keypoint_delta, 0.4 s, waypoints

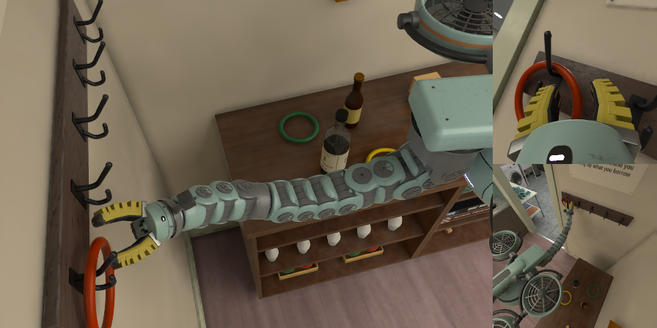R -251 569 271, -64 -52 -57, -33 -49 81, 46. Camera 1262, -5 81 58, 100 7 0

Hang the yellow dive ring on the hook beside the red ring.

R585589591470501525482510524
